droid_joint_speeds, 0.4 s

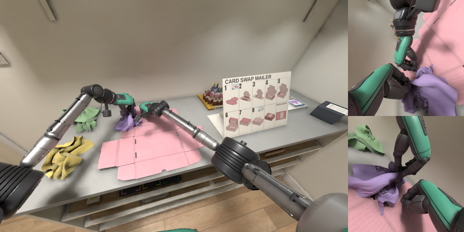R joints 62 -1 -54 52 30 -35 13, 688 105 21, 28 18 -94, 80 51 33, 0, tips 14 50 122, 22 51 126, 5 51 124, -12 51 122, -28 53 109. L joints 59 28 -35 69 64 -63 -56, 682 182 73, 34 10 -93, -41 91 -6, 0, tips 18 -45 123, 23 -57 128, 5 -51 126, -13 -47 122, -27 -49 109. Torso joints 229. Base. Head -6 33. Camera 150 -9 488, 75 -8 -66, -10 -99 1

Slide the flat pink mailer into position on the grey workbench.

[0.05, 0.01, -0.14, -0.05, 0.06, 0.07, 0.08, 1.00, 0.000, 0.000, 0.000, 0.000, 0.000, 0.000, 0.000, 0.000, 0.000, 0.000, 0.000, 0.000, 0.000, 0.000, 0.000, 0.02, 0.00, 0.00, 0.01, 0.00, -0.02, 0.01, 1.00, 0.000, 0.000, 0.000, 0.000, 0.000, 0.000, 0.000, 0.000, 0.000, 0.000, 0.000, 0.000, 0.000, 0.000, 0.000, -0.001, 0.000, 0.000, 0.000, 0.00, 0.00]
